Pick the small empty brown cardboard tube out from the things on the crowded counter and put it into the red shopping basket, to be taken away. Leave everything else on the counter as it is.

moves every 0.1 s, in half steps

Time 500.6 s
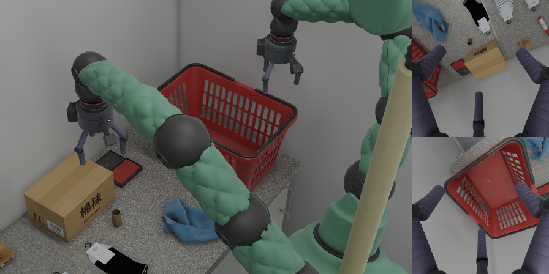C542 R555769613500600500442500418102e609679549 L441764533500600500443500418102e494691464

R501496496 L501498496
R492502491500502500500
R476510487500506500500
R451526476501510501500
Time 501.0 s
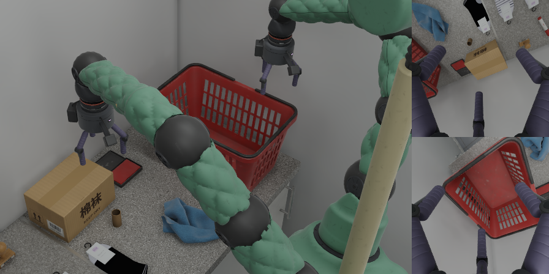C542 R553770612500600500441500419102e608679550 L441764533500600500443500418102e494691464

R425540467501512501500 L500496497
R403552459501512501500
R391560453500512503494
R386564450500512503500
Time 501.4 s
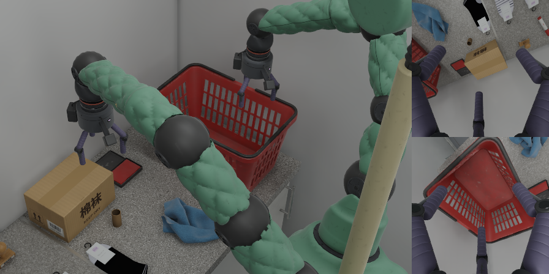C542 R537779606499600500435500424096e601681554 L441763533500600500443500418102e494691464

R386564450500512503495
R386564450501512501500
R386566450501512501495
R387568451500512503500
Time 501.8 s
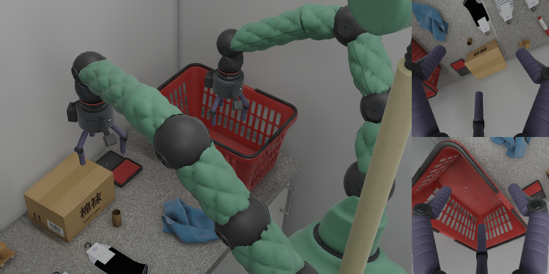C542 R518790598499600501430500428087e588686559 L441763533500600500443500418102e494691464

R387568451500512503495
R388568453500512503500
R387570451500512503495
R388572453500512503500
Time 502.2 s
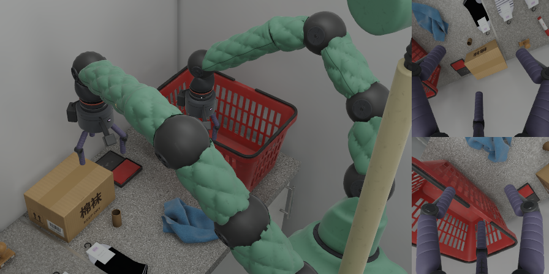C542 R499802591499600500425499433078e572694561 L441763533500600500443500418102e494691463

R388574453501512504495
R390574454501512504500
R390574454501512504496
R391576456500512503500
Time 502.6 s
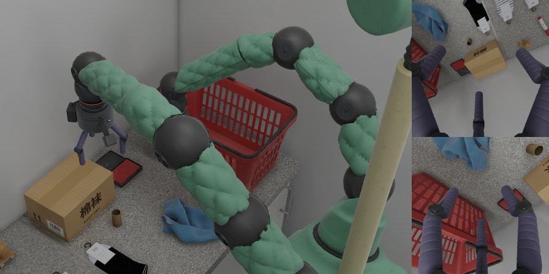C542 R481815583498600501421498439069e555704561 L441763533500600500443500418102e494691463

R393578457501512501495
R394580459501512501500
R396582460501512504495
R398586460501512504500
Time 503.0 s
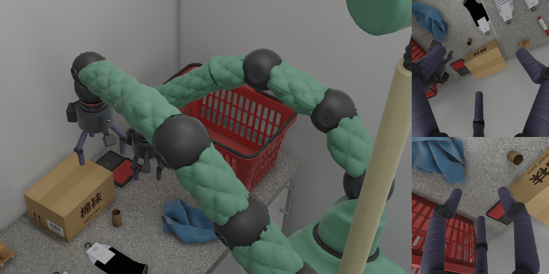C542 R463828577497600501417498444060e539718559 L441764533500600500443500418102e494691463

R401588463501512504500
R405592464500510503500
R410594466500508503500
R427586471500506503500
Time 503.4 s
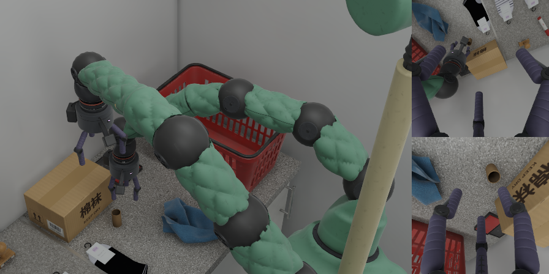C542 R447844571497600501414498449060e525737554 L441764533500600500443500418102e494691463

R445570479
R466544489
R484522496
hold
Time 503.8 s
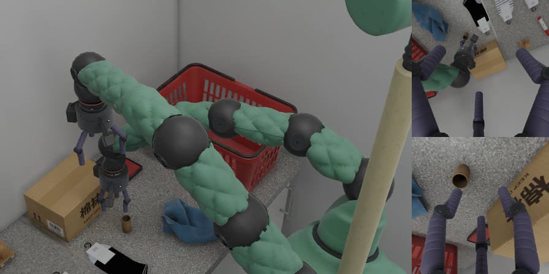C542 R441852569496600501413498450060e520750550 L441764533500600500443500418102e494690463

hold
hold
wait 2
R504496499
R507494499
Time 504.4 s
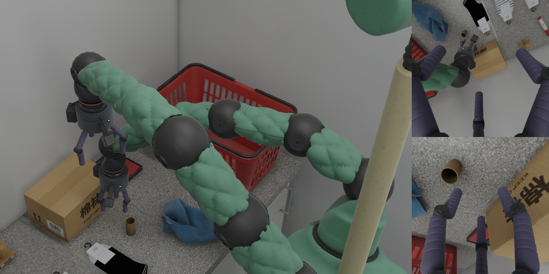C542 R441852569496600501413497450060e520750550 L441763533500600500443500418102e494691463

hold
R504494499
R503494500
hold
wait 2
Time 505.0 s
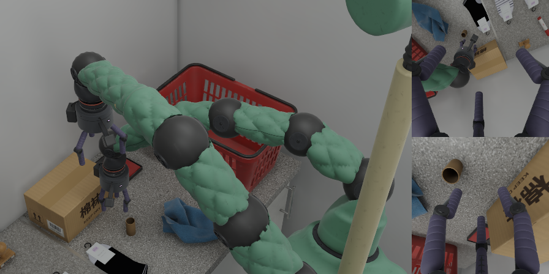C542 R441852569496600501413497450060e520749550 L441763533500600500443500418102e494691463

R517496489500500497497
R534500478499500496491
R557516463497500494500
R568538455497500494490
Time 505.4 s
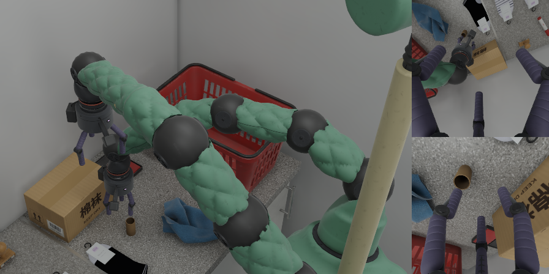C542 R446853565498600501413499450056e521746550 L441763533500600500443500418102e494691463

R558566462
R537584478
R518578490
R507558496
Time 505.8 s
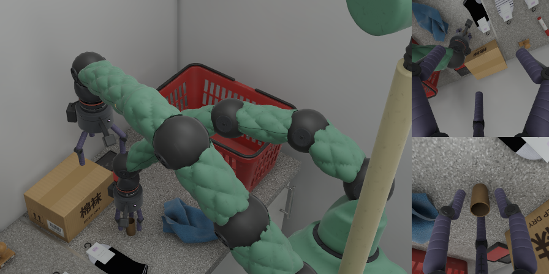C542 R452866561500600500413500450050e522750551 L441764533500600500443500418102e494691463

R504530499
R504512499
hold
R503498500500500500474
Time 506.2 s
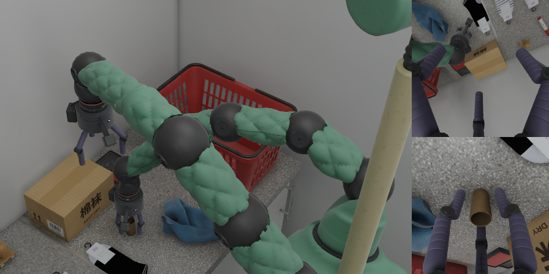C542 R453869561500600500413500450050e521753551 L441763533500600500443500418102e494691463

hold
hold
hold
hold
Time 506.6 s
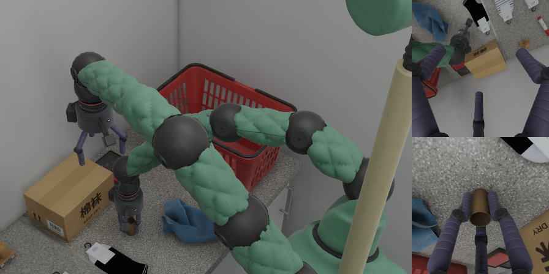C542 R452869561500600500413500450028e521753551 L441764533500600500443500418102e494691463

hold
hold
R501496499500500500496
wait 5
R503480500
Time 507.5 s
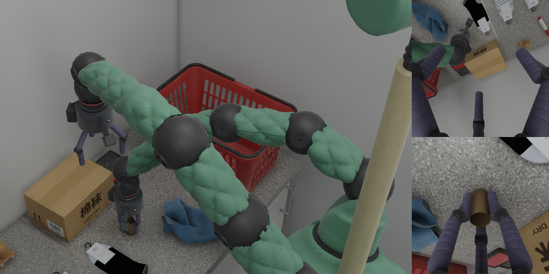C542 R452869561500600500413500450027e521753550 L441763533500600500443500418102e494691463

R504458501
R508420506
R514392511
R521372521500498500500
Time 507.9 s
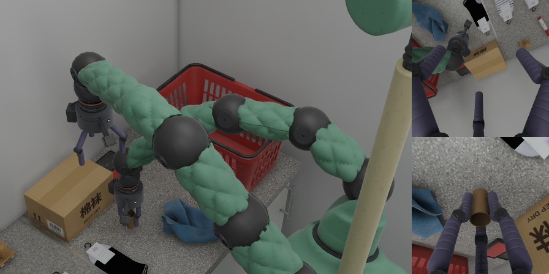C542 R453861562499600500413500450027e523745551 L441764533500600500443500418102e494691463

R527366530500494500500
R534366540499492499500
R541370547500490497500
R548376557500490497500
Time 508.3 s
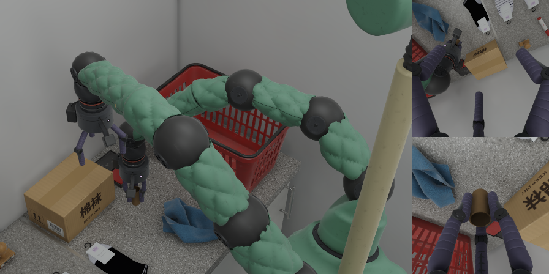C542 R457840567499600500415499447027e531728554 L441763533500600500443500418102e494691463

R553382562501490499500
R559388571500490500500
R563394575499490499500
R568402582499490499500
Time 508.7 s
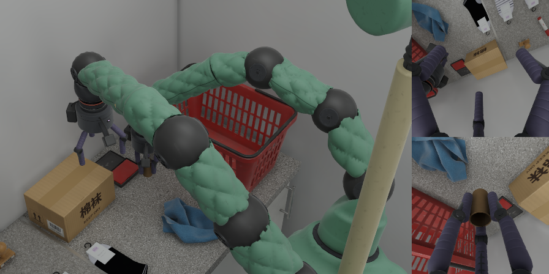C542 R466819579499600500419500442027e541715559 L441763533500600500443500418102e494691463

R570408585499490499500
R573416591500490500500
R576422594500490500500
R580432598501490499500
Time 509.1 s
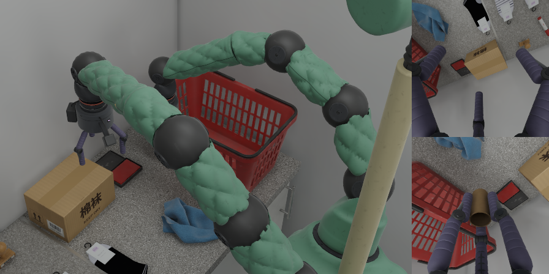C542 R478806594499600500422499437027e553707563 L441763533500600500443500418102e494691463

R583440601501490499500
R586452604501490499500
R584462605500490500500
R587474608500490500500
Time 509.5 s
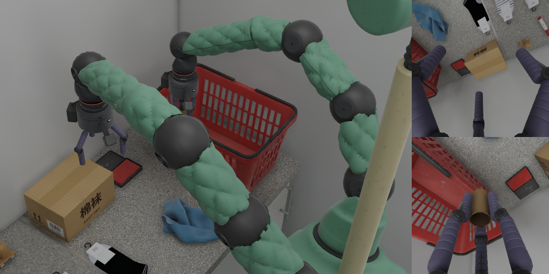C542 R490798609500600500425500433027e562704569 L441763533500600500443500418102e494691463

R587484608500490500500
R589500606501490499500
R586514606501490499500
R583532601501490499500
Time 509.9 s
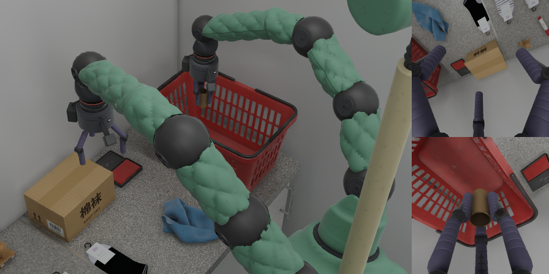C542 R506797629500600500430499429027e569706575 L441763533500600500443500418102e494691463

R576544594501490499500
R562544574501490499500
R545538551503490500500
R527524527
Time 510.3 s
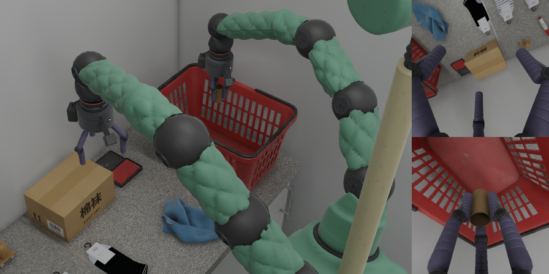C542 R516804642500600500434500425027e572712582 L441763534500600500443500418102e494691463

R511510511501496501500
hold
hold
R501496496
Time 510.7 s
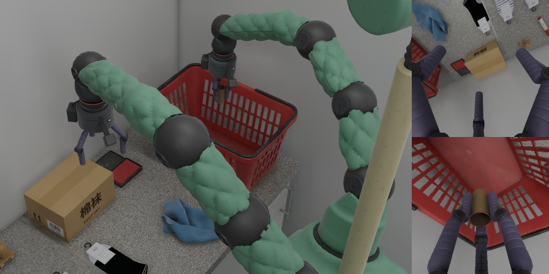C542 R518806645500600500436500424027e573713583 L441763533500600500443500418102e494691463

hold
R501506496
R500522494
R499554496
R499588496
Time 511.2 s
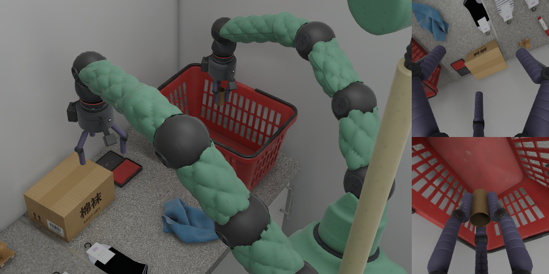C542 R518810645500600500436500424027e572715583 L441763533500600500443500418102e494691463

R499618496
R500632497
R500638497
R500640497
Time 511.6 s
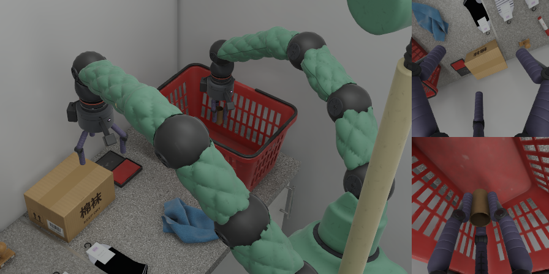C542 R517831645500600499435499424027e569726588 L441763534500600500443500418102e494691463

R501640496
R501642496
R500632494
R501616496
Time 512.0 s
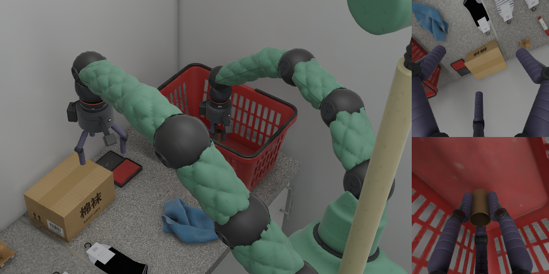C542 R517851645500600499435499424027e565742591 L441763533500600500443500418102e494691463

R500588497
R500558497
R500532497
hold
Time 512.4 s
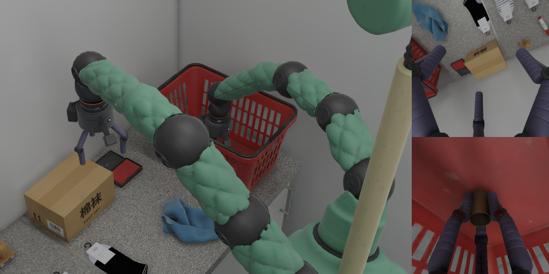C542 R517866644500600500436500424027e564751592 L441763534500600500443500418102e494691463

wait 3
R501496496
R501496496500500500522
hold
hold
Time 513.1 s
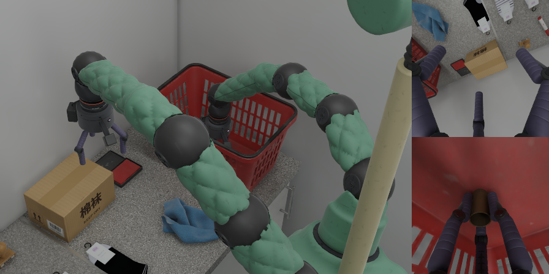C542 R517868644500600500436500424027e563752592 L441763533500600500443500418102e494691463

hold
hold
hold
hold
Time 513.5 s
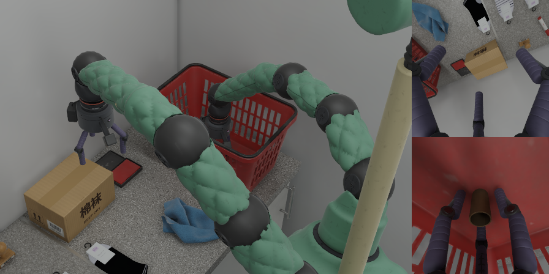C542 R517868644500600500436500424049e563752592 L441763533500600500443500418102e494691463

hold
R501494499
R501480499
R501458499500500500506
R500424497
R501394496500500500518
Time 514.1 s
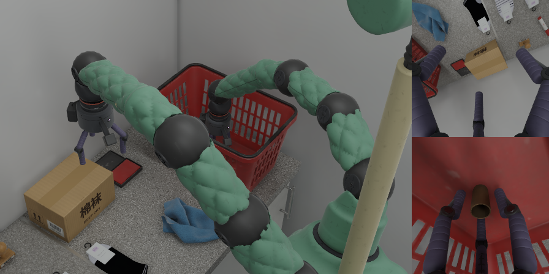C542 R517864645500600500436500424049e564748592 L441763534500600500443500418102e494691463

R501370496
R501360496500500500520
R501358496
R501358496499500499506
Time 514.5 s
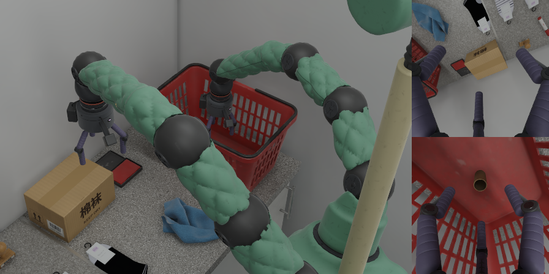C542 R517844644499600500436500424079e567732589 L441763533500600500443500418102e494691463

R501356496
R500356497
R501358496
R501364496500500500500
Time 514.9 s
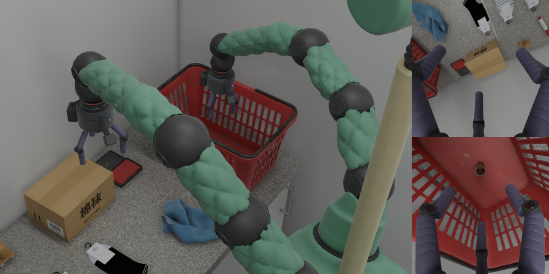C542 R517819644500600500436500424080e571719585 L441763533500600500443500418102e494691463

R501388496
R501418496
R500450497
R500474497
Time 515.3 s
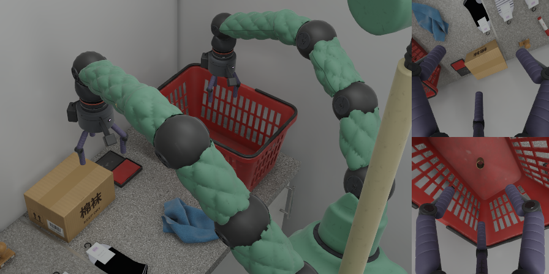C542 R517804644500600500436500424080e573712582 L441763533500600500443500418102e494691463

hold
hold
hold
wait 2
R500496494
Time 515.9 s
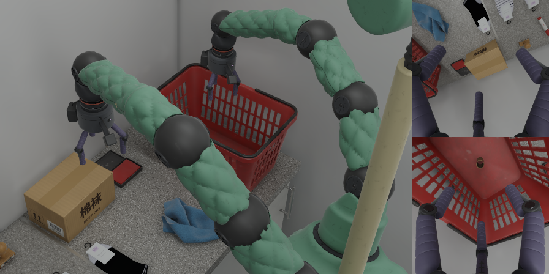C542 R517803644500600500436500424080e573712582 L441763533500600500443500418102e494691463

R499496493
hold
hold
hold
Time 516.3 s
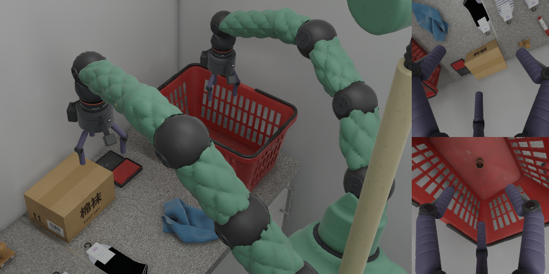C542 R517803644500600500436500424080e573712582 L441763533500600500443500418102e494691463

hold
hold
hold
hold
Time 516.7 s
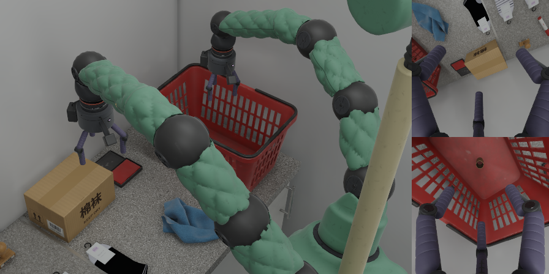C542 R517803644500600500436500424080e573712582 L441763533500600500443500418102e494691463

hold
hold
hold
hold
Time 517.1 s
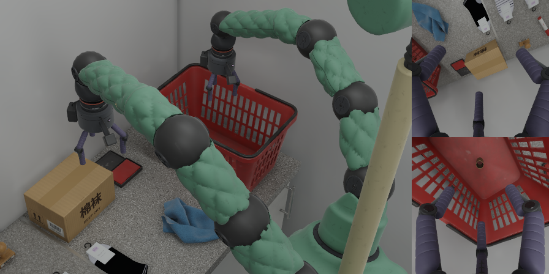C542 R517803644500600500436500424080e573712582 L441763533500600500443500418102e494691463

done
